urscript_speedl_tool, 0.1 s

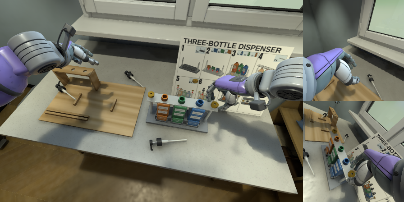R 230 407 285, 1 100 -1, -51 1 86, 33, tips 15 23 125, 24 71 126, 6 70 126, -10 40 66. L -221 330 427, 46 78 42, 67 0 -74, 34, tips 15 -22 125, 24 -71 125, 7 -71 125, -10 -40 66. Base. Head 3 54. Camera 573, 0 81 58, 100 0 0

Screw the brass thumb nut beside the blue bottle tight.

speedl(in_tool([-0.007, -0.003, 0.000, 0.03, -0.01, -0.94]), a=5) # right
rq_move(168) # right
set_thumb([0.000, 0.000, 0.000]) # right
set_index([0.000, 0.000, 0.000]) # right
set_middle([0.000, 0.000, 0.000]) # right
set_ring([0.000, 0.000, 0.000]) # right
speedl(in_tool([0.000, 0.000, 0.000, 0.00, 0.00, 0.00]), a=5) # left
rq_move(164) # left
set_thumb([0.000, 0.000, 0.000]) # left
set_index([0.000, 0.000, 0.000]) # left
set_middle([0.000, 0.000, 0.000]) # left
set_ring([0.000, 0.000, 0.000]) # left
set_base([0.000, 0.000, 0.00])
set_head([0.00, 0.00])
